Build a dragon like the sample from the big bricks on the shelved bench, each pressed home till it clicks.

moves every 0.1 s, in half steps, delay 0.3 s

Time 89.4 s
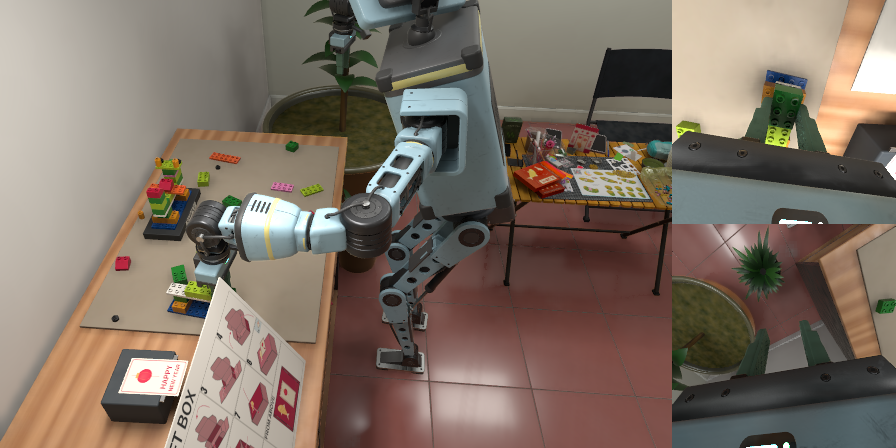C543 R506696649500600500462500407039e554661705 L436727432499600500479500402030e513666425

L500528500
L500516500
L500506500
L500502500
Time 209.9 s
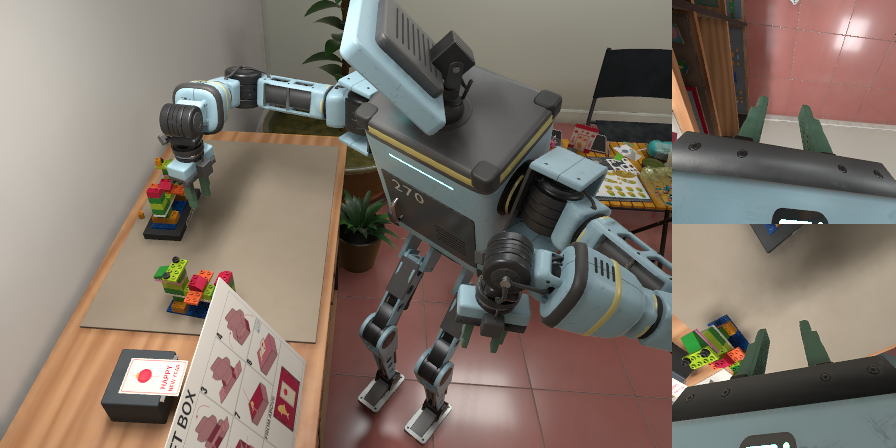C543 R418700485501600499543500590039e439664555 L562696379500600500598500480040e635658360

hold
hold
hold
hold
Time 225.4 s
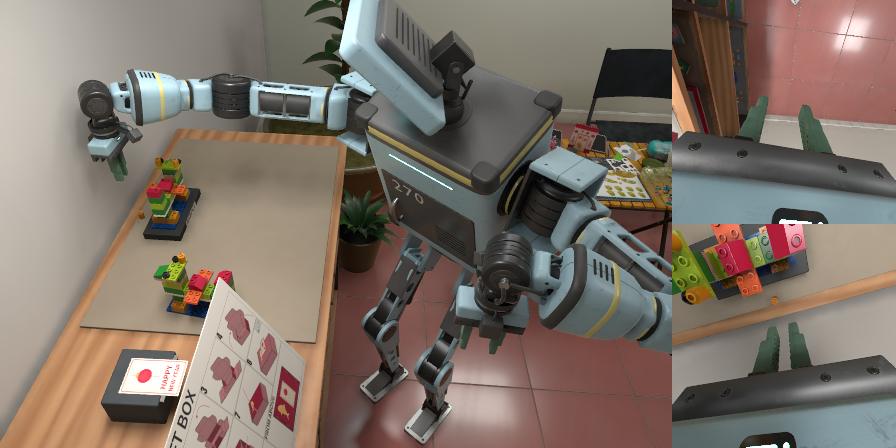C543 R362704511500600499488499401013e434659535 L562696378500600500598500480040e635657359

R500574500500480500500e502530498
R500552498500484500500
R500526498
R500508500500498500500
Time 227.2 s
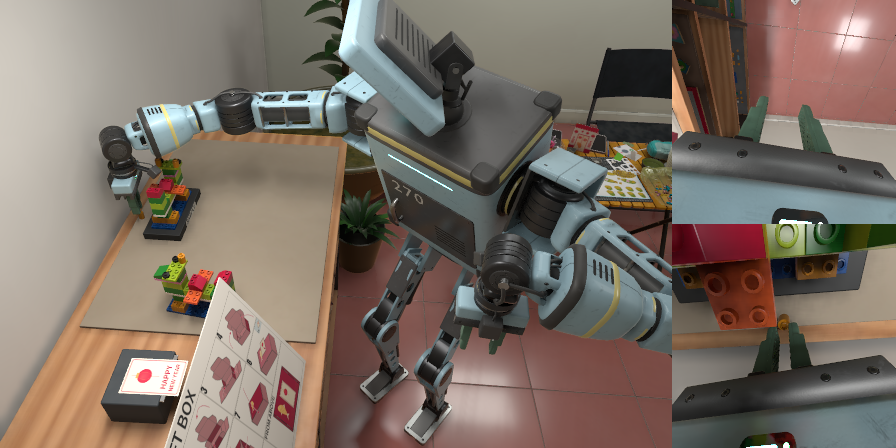C543 R363735514499600500507500400013e435673540 L562696378500600500598500480040e635658359

R500502500
R500502500500500500496
hold
R500500500500500500497
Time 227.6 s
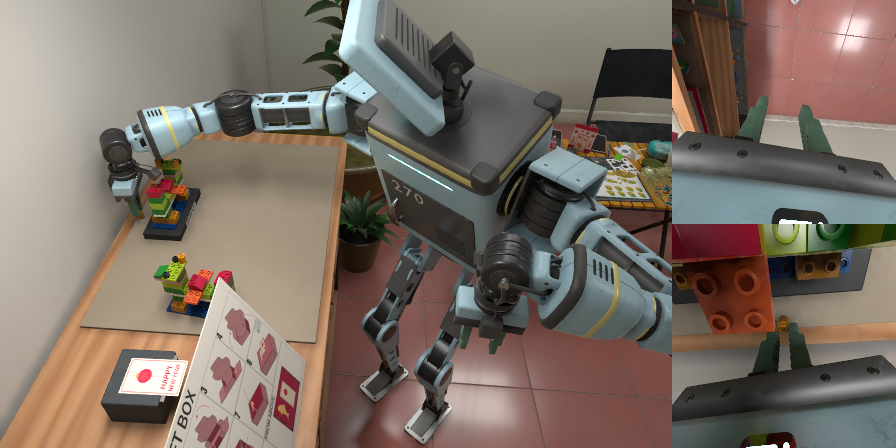C543 R362737514499600500507500400013e435674539 L562696378500600500598500480040e635658359

hold
hold
hold
R500478500
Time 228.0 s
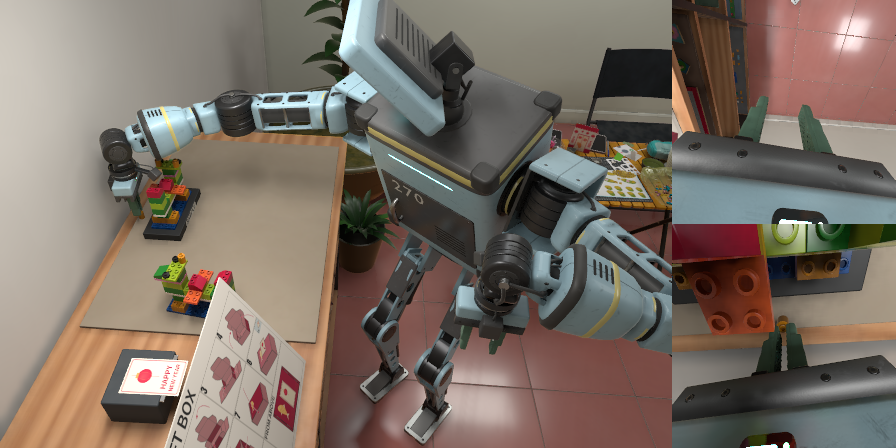C543 R363737514499600500507500400008e435674539 L562696378500600500598500480040e635658359

R500452500
R500424500500502500500
R500408500500506500500
R500398500500506500500
R503396496500506500500
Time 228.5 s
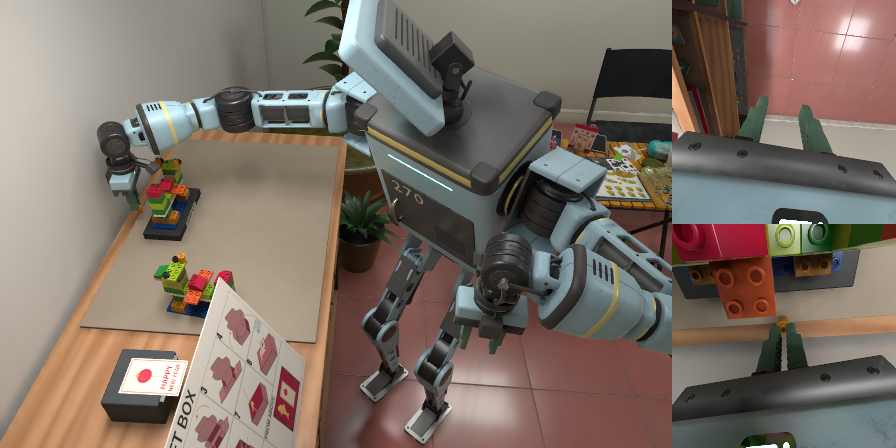C543 R363730514499600500507500400008e435672540 L562696378500600500598500480040e635658359

R508400487500506500500
R516406472500508500500e501456492
R529430447500508500500
R542454427500506500500
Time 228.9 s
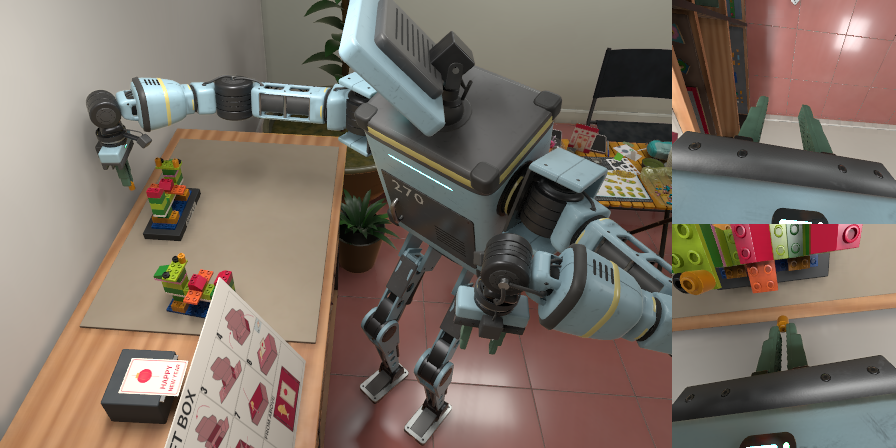C543 R363708513499600500502500400008e435663541 L562696378500600500598500480040e635658359

R550482414500506500500
R552498410500506500500
R553506408500506498500
R552506410500506498500e496502469
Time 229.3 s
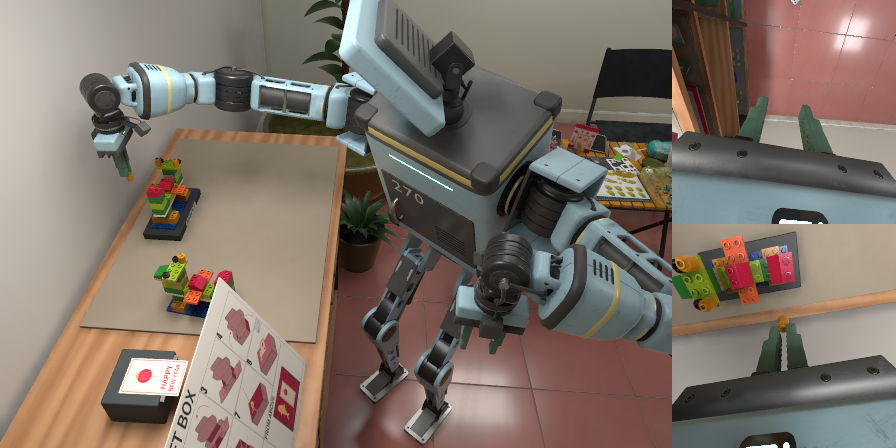C543 R370694501499600500497500400008e435657540 L562696378500600500598500480040e635658359

R552506410500506500500e496498467
R552506410500508500500e497498461
R552508410498508500500
R553506408498506500500
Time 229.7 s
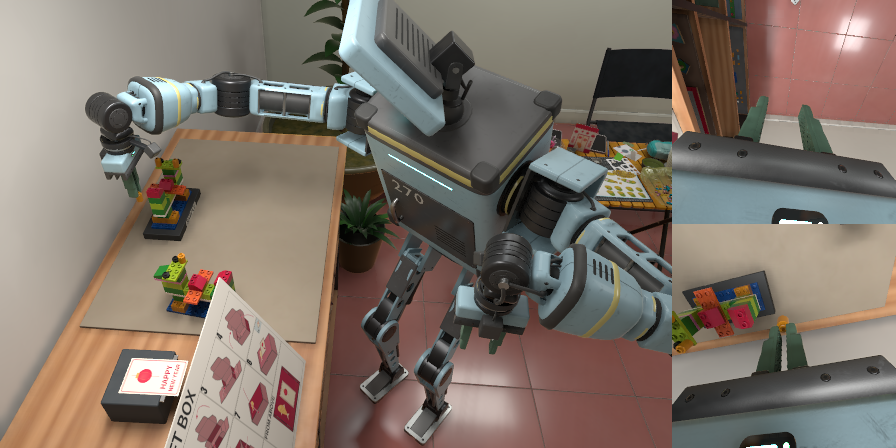C543 R381695481499600500492500400008e434658535 L562696378500600500598500480040e635657359

R550506410500506498500
R550504410500506498500
R553506408498506500500e505496436
R552508410498506500500
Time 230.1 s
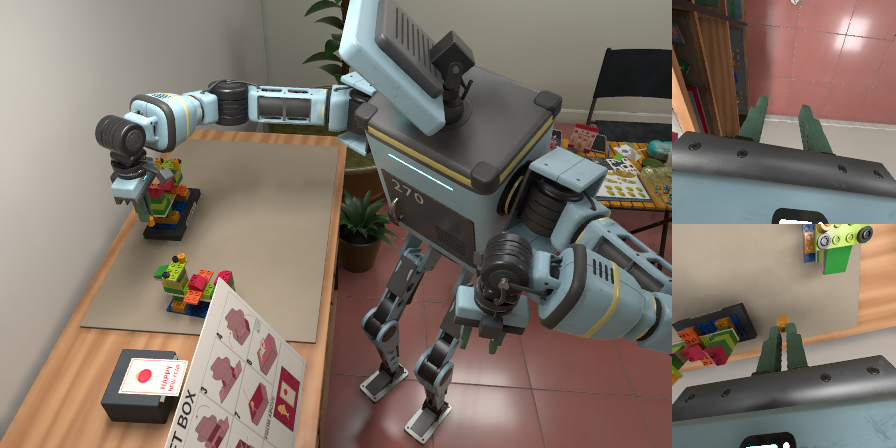C543 R393697462499600500487500401008e434659526 L562696378500600500598500480040e635657359

R547508418500506500500
R542510427500506500500
R531518448500506500500
R518522470500506500500
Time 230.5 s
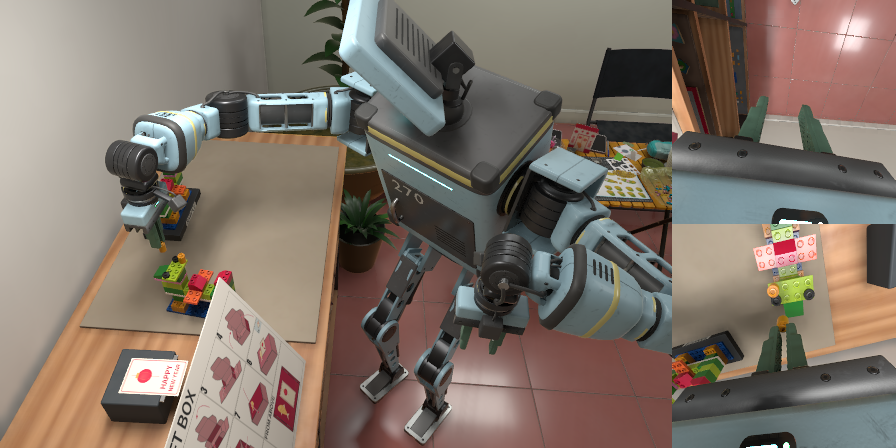C543 R404698442500600500482500402008e435659512 L562696378500600500598500480040e635658359

R508516489
hold
R500500500
hold
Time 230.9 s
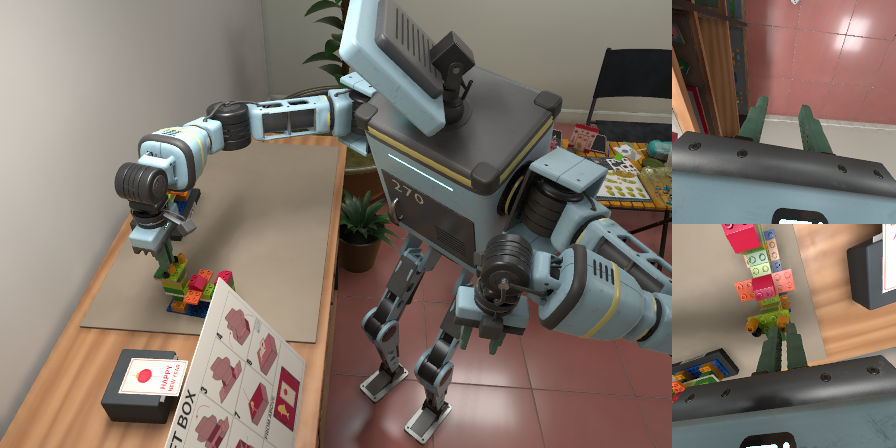C543 R410702432500600501478501402008e438660503 L562696378500600500598500480040e635657359

R500502500
R498506502
R496510501498500500500
R496512501
R498512500
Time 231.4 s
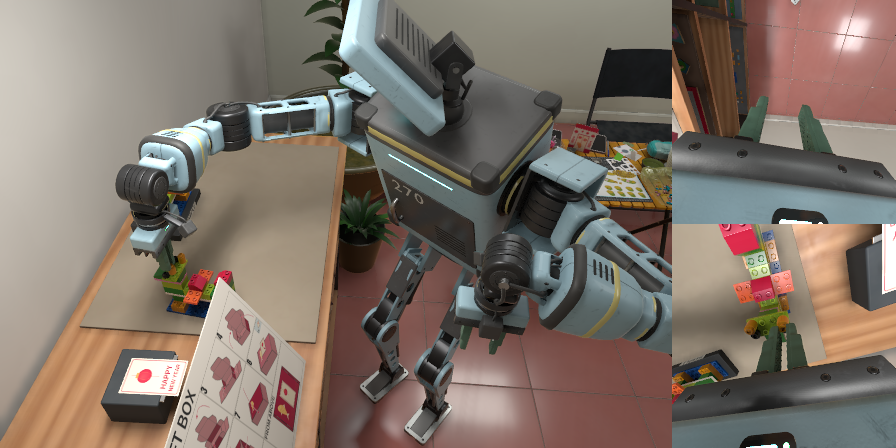C543 R410702432499600500478500402008e438661503 L562696378500600500598500480040e635657359

R500510500
R500508500
R500506500
R500504500
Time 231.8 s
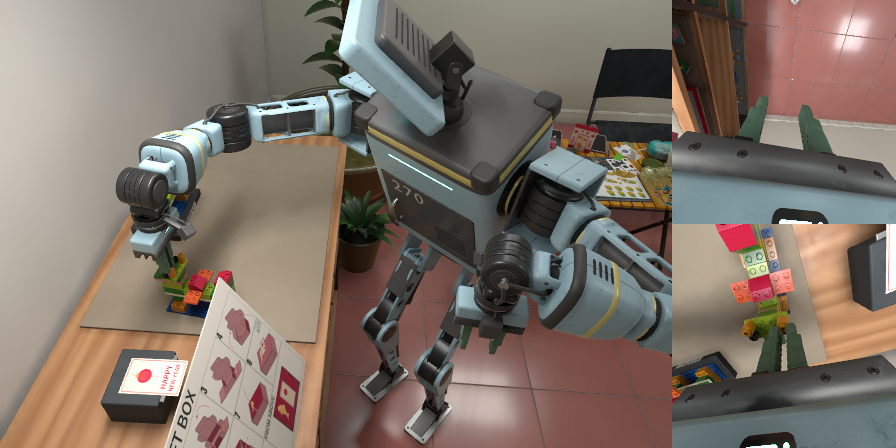C543 R409705433500600500478499402008e437662503 L562696378500600500598500480040e635658359

R500504500
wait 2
R500506500
R500508500
R500508500
hold
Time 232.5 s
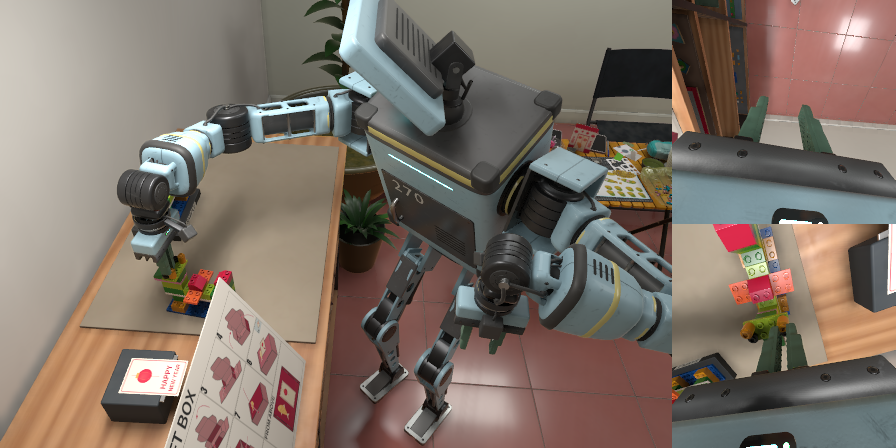C543 R409706433499600499478499402008e437663503 L562696378500600500598500480040e635657359

R500500500
R500496500
hold
hold
hold
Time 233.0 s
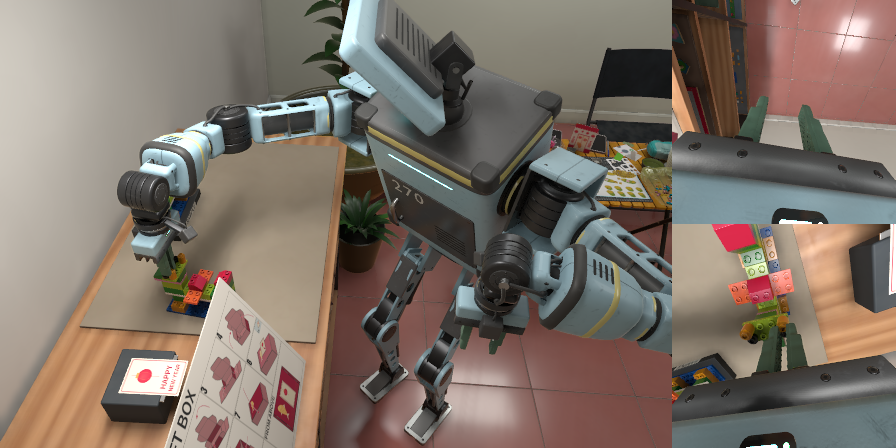C543 R409706433500600500478500402008e437663503 L562696378500600500598500480040e635658359

R500498500500500500509
hold
hold
hold
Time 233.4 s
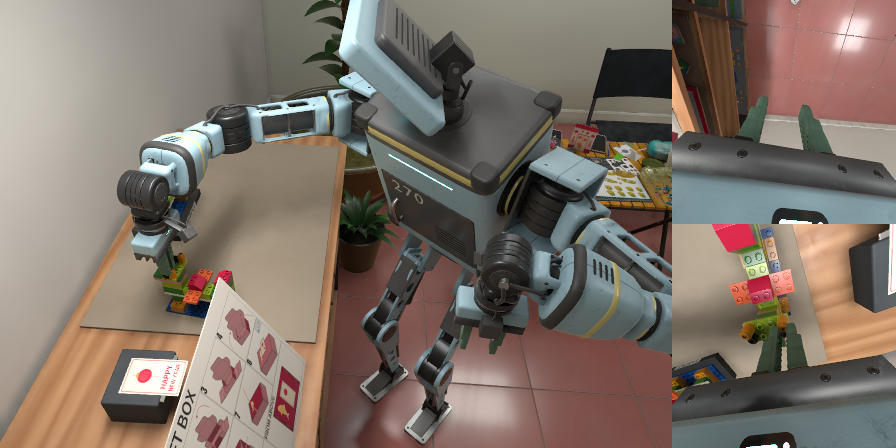C543 R409706433500600500478499402016e437663503 L562696378500600500598500480040e635657359

R500498500
R502484502
R507466509e497478508
R521450523
R535444539500500500533
R546444551
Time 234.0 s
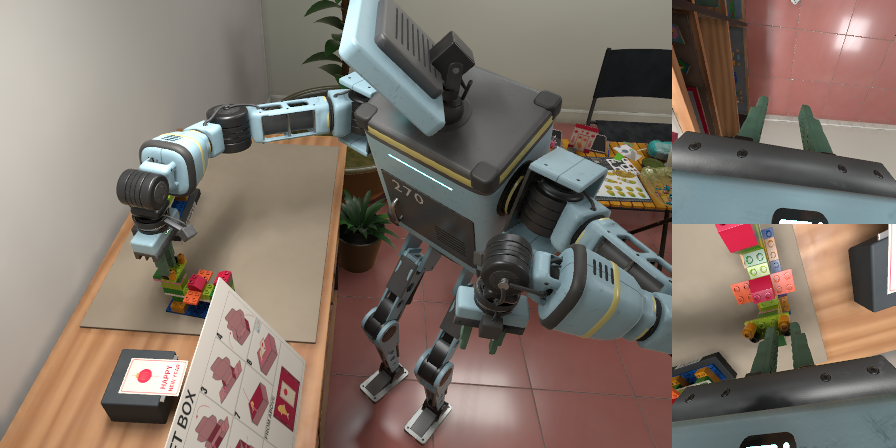C543 R409704433500600500478500402017e437662503 L562696378500600500598500480040e635658359

R549450555
R547456553e496468560
R542466546e499464552
R532484535e499486538
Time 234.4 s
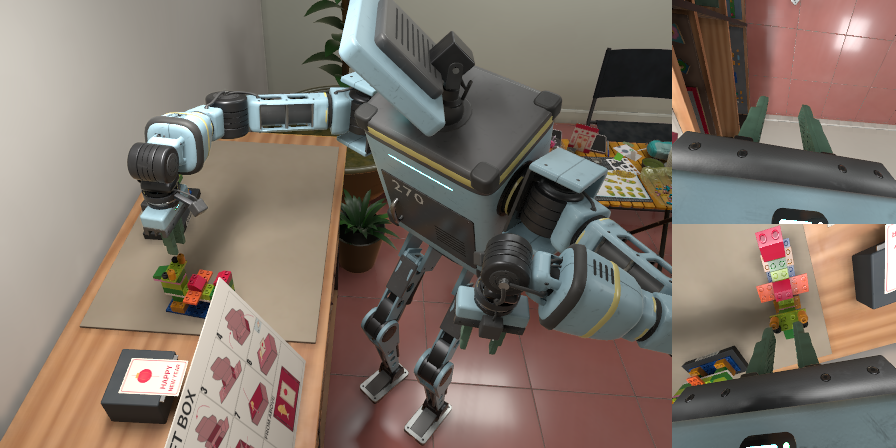C543 R416693440499600499478499402031e435658512 L562696378500600500598500480040e635658359

R519506523
R509506509
hold
R500502500
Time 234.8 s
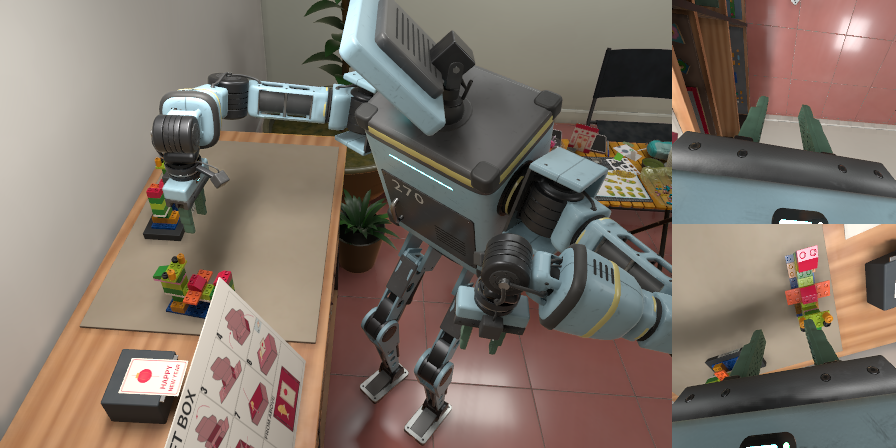C543 R425686450499600499478499402050e435653523 L562696378500600500598500480040e635658359

hold
hold
hold
hold
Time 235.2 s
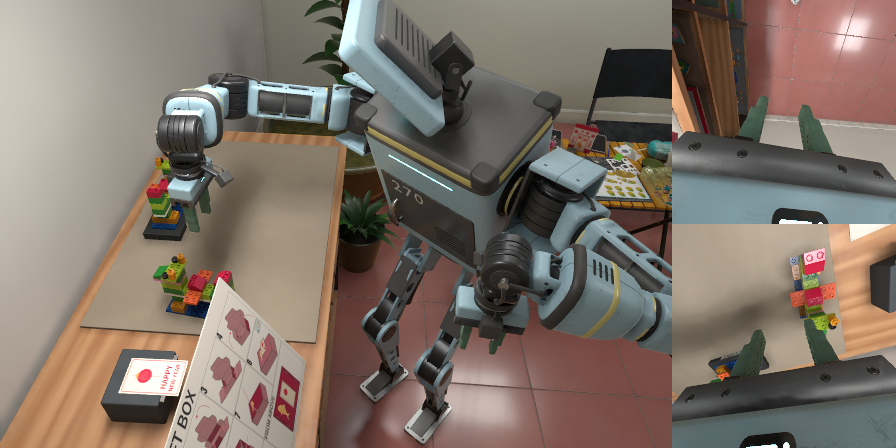C543 R426687451499600499478499402050e434654525 L562696378500600500598500480040e635658359

R498502500
hold
hold
hold
hold
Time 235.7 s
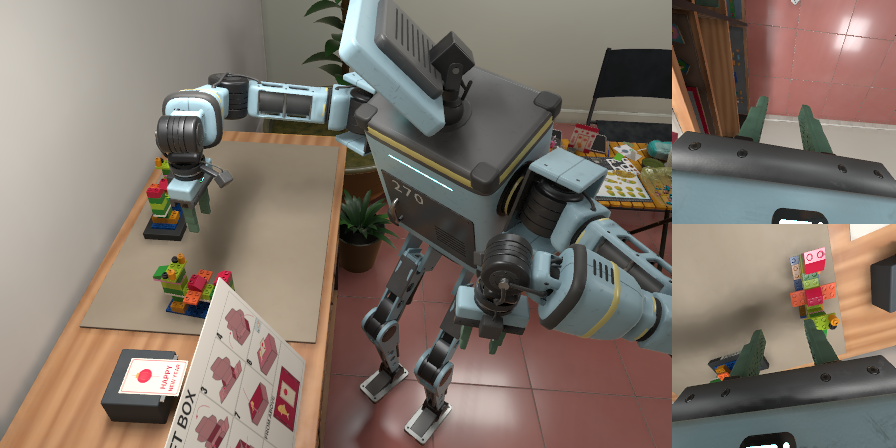C543 R426687451500600499478499402050e434654525 L562696378500600500598500480040e635658359

hold
hold
hold
hold
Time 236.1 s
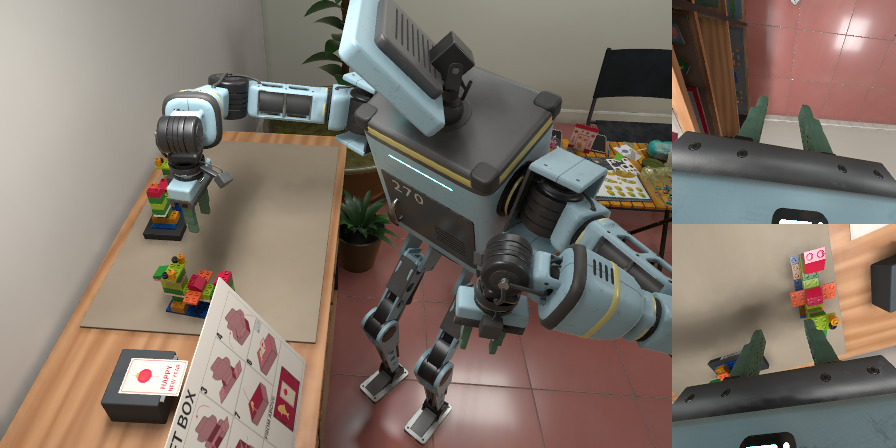C543 R426688451500600499478499402050e434654525 L562696378500600500598500480040e635658359

hold
hold
hold
hold
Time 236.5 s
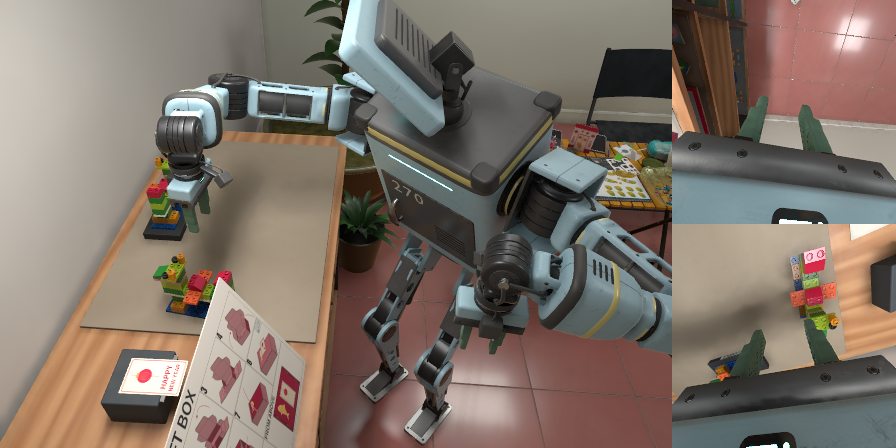C543 R426688451500600499478499402050e434654525 L562696378500600500598500480040e635658359

done
